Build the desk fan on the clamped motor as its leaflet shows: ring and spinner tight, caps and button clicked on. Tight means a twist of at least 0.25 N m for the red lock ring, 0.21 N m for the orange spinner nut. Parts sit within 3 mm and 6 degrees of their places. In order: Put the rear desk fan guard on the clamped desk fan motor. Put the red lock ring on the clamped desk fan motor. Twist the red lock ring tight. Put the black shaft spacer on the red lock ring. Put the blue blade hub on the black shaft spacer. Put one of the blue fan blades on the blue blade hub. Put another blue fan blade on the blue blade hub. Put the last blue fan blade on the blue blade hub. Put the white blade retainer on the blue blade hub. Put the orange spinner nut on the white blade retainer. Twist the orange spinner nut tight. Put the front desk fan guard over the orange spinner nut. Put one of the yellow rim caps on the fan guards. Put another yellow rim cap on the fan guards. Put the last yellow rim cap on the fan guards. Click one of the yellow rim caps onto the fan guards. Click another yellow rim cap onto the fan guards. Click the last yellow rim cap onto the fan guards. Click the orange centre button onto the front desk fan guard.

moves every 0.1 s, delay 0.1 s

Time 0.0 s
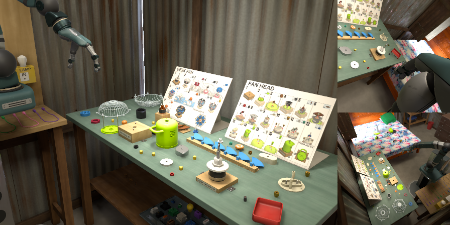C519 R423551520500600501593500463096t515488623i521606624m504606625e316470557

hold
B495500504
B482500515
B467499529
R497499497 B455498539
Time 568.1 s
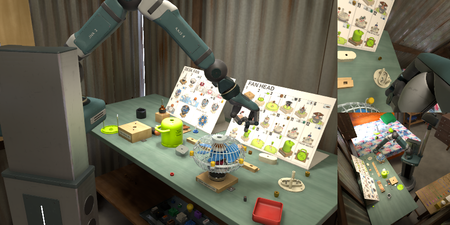C519 R566601495500600500600500492000t520542598i516564628m506544588e470491499

Rt495450526i503541496m498559537
Rt497461506i504525495m499552517
Rt499481498m500525502
Ri502504499m501510499
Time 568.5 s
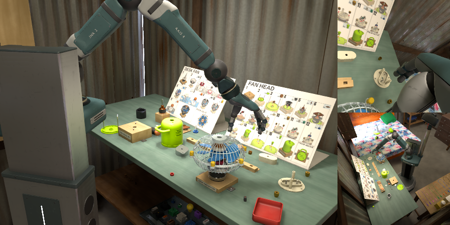C519 R566601495500600500600500492096t515491624i520605624m504603625e470491499

hold
Rm500503500
hold
R501500503t500516501i500488501m500488500
R502500508500499500500
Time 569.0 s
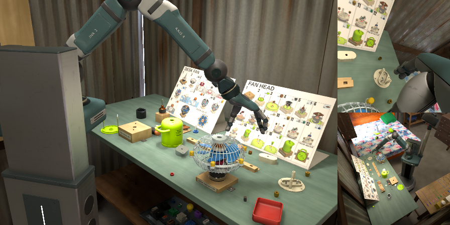C519 R566601495500600500600500492096t515488623i521605624m504606625e471491499

R505501519500496500500t500514500i500487500m500488500
R509502535500493500500t500512500i500489500m500488500
R512506549500491500500t500507500i500488500m500488500
R512511557500490500500t500507500i500495500m500489500
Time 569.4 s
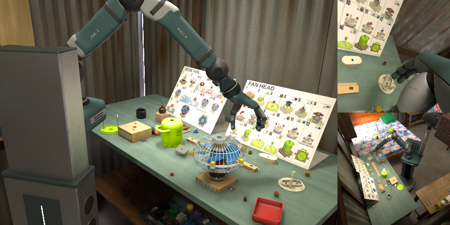C519 R569602506500600500600500499065t515508624i521587625m504589625e473494505

R509517560500490500500i500495500m500495500
R507522560500490500500t500503500i500498500m499500500
R505527559500490499500t500511499i500492499m500498499
R502531556500491499500t500504500i500498500m500498500
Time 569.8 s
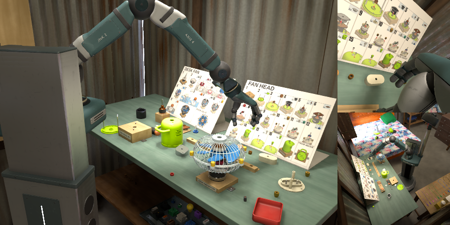C519 R574610531499600500599501515053t515513624i521581625m504582625e480502515

R500533551501492500500t500499500m500498500
R499534543501493500500i500503501
R499532532501495499500t500496500
R498526521501497499500i500501500
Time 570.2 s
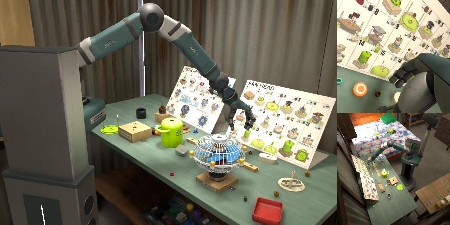C519 R574625551499600500597501526050t515515624i521580626m504580625e485514524

R498518513
R499510506500499500500
R500504502
hold
